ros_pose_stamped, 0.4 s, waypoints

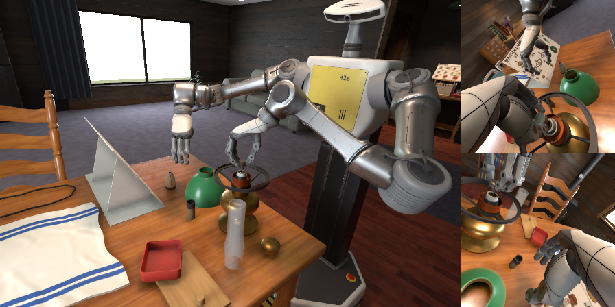R 632 -217 953, 0 1 -100, 60 80 1, 54, tips 13 16 134, 25 86 136, 7 85 135, -11 87 132. L 542 -11 998, 0 1 -100, -66 75 1, 18, tips 16 -34 134, 25 -68 136, 6 -68 136, -11 -63 132. Base. Camera 1005 504 1317, -57 -72 -40, -79 61 5
right_pose: {position: {x: 0.6319, y: -0.2165, z: 0.9531}, orientation: {x: -0.315, y: -0.949, z: -0.005, w: 0.002}}
right_gripper: {position: 0.0535}
right_thumb: {thumb_x: 0.0129, thumb_y: 0.0159, thumb_z: 0.1341}
right_index: {index_x: 0.0249, index_y: 0.0859, index_z: 0.1355}
right_middle: {middle_x: 0.0069, middle_y: 0.0855, middle_z: 0.1350}
right_ring: {ring_x: -0.0110, ring_y: 0.0867, ring_z: 0.1317}
left_pose: {position: {x: 0.5423, y: -0.0108, z: 0.9981}, orientation: {x: -0.354, y: 0.935, z: 0.004, w: 0.001}}
left_gripper: {position: 0.0180}
left_thumb: {thumb_x: 0.0159, thumb_y: -0.0340, thumb_z: 0.1337}
left_index: {index_x: 0.0246, index_y: -0.0681, index_z: 0.1356}
left_middle: {middle_x: 0.0063, middle_y: -0.0682, middle_z: 0.1356}
left_ring: {ring_x: -0.0110, ring_y: -0.0627, ring_z: 0.1315}
base: {forward: 0.0000, left: 0.0000, turn_left: 0.000}

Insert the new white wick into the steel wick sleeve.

right_pose: {position: {x: 0.6341, y: -0.3099, z: 0.9152}, orientation: {x: -0.402, y: -0.915, z: 0.001, w: -0.001}}
right_gripper: {position: 0.0533}
right_thumb: {thumb_x: 0.0126, thumb_y: 0.0161, thumb_z: 0.1340}
right_index: {index_x: 0.0250, index_y: 0.0853, index_z: 0.1355}
right_middle: {middle_x: 0.0069, middle_y: 0.0854, middle_z: 0.1349}
right_ring: {ring_x: -0.0110, ring_y: 0.0863, ring_z: 0.1317}
left_pose: {position: {x: 0.5425, y: -0.0111, z: 0.9979}, orientation: {x: -0.354, y: 0.935, z: 0.003, w: 0.001}}
left_gripper: {position: 0.0035}
left_thumb: {thumb_x: 0.0138, thumb_y: -0.0529, thumb_z: 0.1270}
left_index: {index_x: 0.0229, index_y: -0.0554, index_z: 0.1314}
left_middle: {middle_x: 0.0063, middle_y: -0.0622, middle_z: 0.1326}
left_ring: {ring_x: -0.0110, ring_y: -0.0627, ring_z: 0.1316}
base: {forward: 0.0001, left: 0.0000, turn_left: 0.000}
